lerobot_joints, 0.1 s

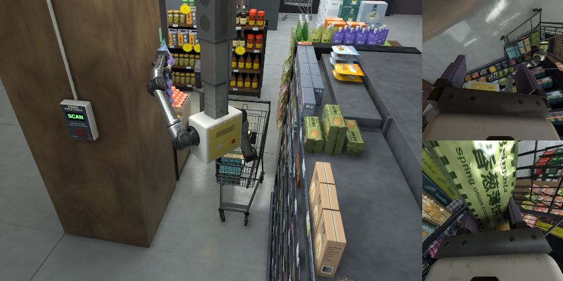R joints -12 14 29 106 -13 -62 -46, 355 -589 758, 39 -66 -65, 29 -58 76, 50. L joints 134 0 -117 49 139 -102 44, 557 5 1362, 0 0 -100, 0 -100 0, 94. Torso joints 332. Base. Camera -1234 1083 2203, 64 -54 -55, -65 -76 -1
{"right_j1.pos": -11.7, "right_j2.pos": 13.8, "right_j3.pos": 29.1, "right_j4.pos": 106.3, "right_j5.pos": -12.5, "right_j6.pos": -62.2, "right_j7.pos": -46.2, "right_grip.pos": 53, "left_j1.pos": 134.5, "left_j2.pos": 0.1, "left_j3.pos": -116.8, "left_j4.pos": 49.5, "left_j5.pos": 139.3, "left_j6.pos": -102.2, "left_j7.pos": 43.9, "left_grip.pos": 100, "t1.pos": 332.2, "forward.pos": 0.0, "left.pos": 0.0, "turn_left.pos": 0.0}

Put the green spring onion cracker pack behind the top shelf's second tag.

{"right_j1.pos": -11.4, "right_j2.pos": 9.1, "right_j3.pos": 29.8, "right_j4.pos": 114.9, "right_j5.pos": -23.6, "right_j6.pos": -63.8, "right_j7.pos": -43.1, "right_grip.pos": 50, "left_j1.pos": 134.4, "left_j2.pos": 0.1, "left_j3.pos": -116.8, "left_j4.pos": 49.5, "left_j5.pos": 139.3, "left_j6.pos": -102.1, "left_j7.pos": 43.9, "left_grip.pos": 100, "t1.pos": 332.8, "forward.pos": 0.0, "left.pos": 0.0, "turn_left.pos": 0.0}
